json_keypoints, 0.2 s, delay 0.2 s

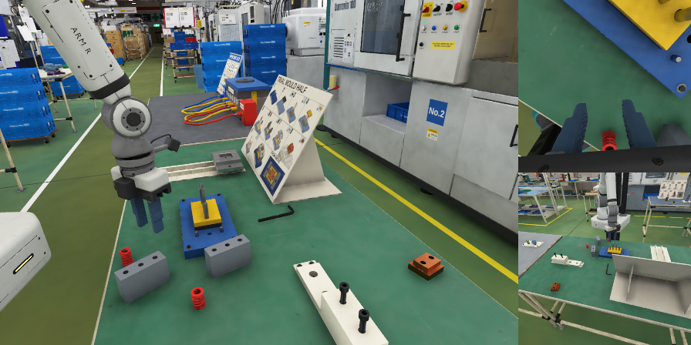R 347 239 54, 1 1 -100, 87 -50 0, 37. Base. Camera 598 -315 405, -4 91 -40, 100 2 -4
{"arm": {"points": [346.2, 238.2, 174.1, 321.9, 253.3, 54.1, 371.7, 224.7, 54.1]}, "base": [0.0, 0.0, 0.000]}

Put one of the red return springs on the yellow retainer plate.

{"arm": {"points": [338.0, 226.1, 186.0, 312.8, 239.7, 65.9, 364.2, 214.1, 66.0]}}
